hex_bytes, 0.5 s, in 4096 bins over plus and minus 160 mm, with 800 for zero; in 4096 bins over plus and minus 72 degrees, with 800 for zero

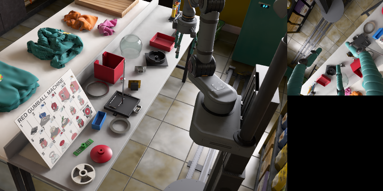R 282 952 1394, 0 100 0, -51 0 -86, 95. Base. Camera 1362, 5 68 73, 100 -8 0

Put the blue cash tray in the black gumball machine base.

47EC9BB38800801ABFBBF800800800
